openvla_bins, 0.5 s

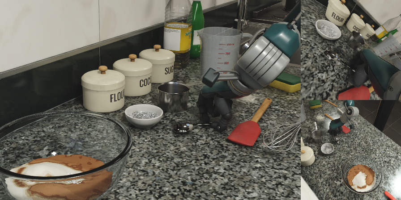R 137 59 895, -6 89 45, -45 -43 79, 5, tips 17 32 106, 18 62 108, 6 43 74, -10 40 66, -21 39 60. Camera 391, 2 -92 -38

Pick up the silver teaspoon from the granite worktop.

128 128 128 128 128 128 0 128 132 127 128 121 128 128 128 128 128 128 128 128 128 128
